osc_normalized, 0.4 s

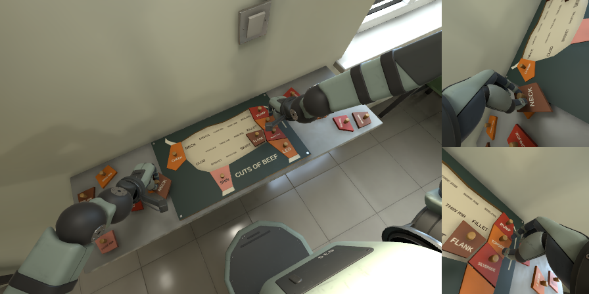R 505 -179 62, 0 3 -100, 98 -21 -1, 14, tips 12 20 105, 12 58 106, 6 37 62, -9 34 55. L 472 246 76, -1 1 -100, -92 40 1, 4, tips 13 -26 105, 13 -49 106, 6 -37 60, -8 -34 53. Base. Camera 231 108 649, 40 -13 -91, -44 -90 -6

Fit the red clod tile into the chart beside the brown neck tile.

[0.093, -0.299, -0.003, -0.022, 0.001, -0.693, 0.63, 0.000, 0.000, 0.000, 0.000, 0.000, 0.000, 0.000, 0.000, 0.000, 0.000, 0.000, 0.000, 0.309, -0.445, 0.001, -0.001, 0.001, -0.481, 1.00, 0.000, 0.000, 0.000, 0.000, 0.000, 0.000, 0.000, 0.000, 0.000, 0.000, 0.000, 0.000, 0.000, 0.000, 0.000]
